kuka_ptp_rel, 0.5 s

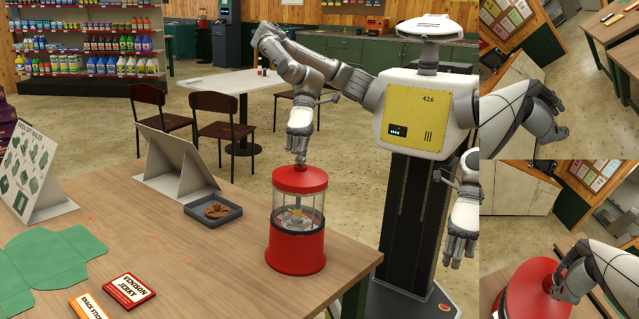R joints 113 72 -104 111 -94 49 -130, 589 -164 352, 0 0 -100, 95 30 0, 17, tips 15 27 134, 17 74 135, 7 47 80, -11 44 71. L joints 82 76 -100 131 39 -64 100, 600 275 204, 0 0 -100, -99 -17 0, 30, tips 15 -27 134, 25 -73 135, 7 -74 135, -11 -44 71. Torso joints 682. Base. Camera 1569 411 794, -72 -59 -37, -64 77 0

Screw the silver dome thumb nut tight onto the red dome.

R: PTP_REL {A1 0.32, A2 -0.30, A3 -0.12, A4 0.16, A5 -0.64, A6 0.68, A7 1.90}
R: GRIP(0.2)
R: SET_thumb({thumb_x 1.3, thumb_y 17.3, thumb_z -4.9})
R: SET_index({index_x 2.7, index_y -16.2, index_z -4.9})
R: SET_middle({middle_x 0.1, middle_y -0.2, middle_z -4.2})
R: SET_ring({ring_x 0.0, ring_y 0.0, ring_z -3.1})
L: GRIP(30.4)
